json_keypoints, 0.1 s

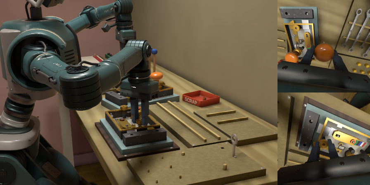R 333 -262 57, 0 0 -100, -71 70 0, 24. L 340 232 148, 0 0 -100, -20 98 0, 51. Base. Camera 201 -1373 460, 11 96 -27, 99 -13 -3
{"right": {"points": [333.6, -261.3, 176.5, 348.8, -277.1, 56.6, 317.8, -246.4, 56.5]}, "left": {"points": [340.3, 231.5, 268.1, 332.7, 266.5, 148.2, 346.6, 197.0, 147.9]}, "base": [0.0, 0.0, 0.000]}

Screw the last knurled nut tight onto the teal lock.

{"right": {"points": [333.7, -261.5, 176.5, 338.8, -277.3, 56.5, 327.7, -246.3, 56.5]}, "left": {"points": [340.1, 231.5, 268.8, 333.6, 261.6, 148.9, 345.5, 201.9, 148.7]}}
